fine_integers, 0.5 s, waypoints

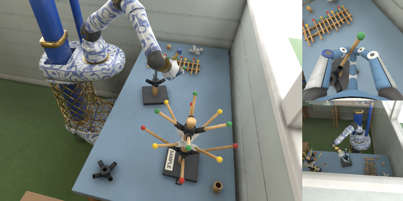R 547 -214 163, 41 60 -69, 43 -79 -43, 4, tips 0 -15 146, 5 5 145, -6 5 144. Base. Camera 469 -1070 819, -4 70 -71, 100 7 1
54669,-21442,16297,-24233,-4086,-7267,393,0,-1531,14621,527,488,14475,-560,485,14404,0,0,0

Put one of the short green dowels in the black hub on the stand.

53465,-21817,15558,-24019,-4051,-6823,128,0,97,13765,-1067,-678,13267,977,-579,13307,-8,-18,0
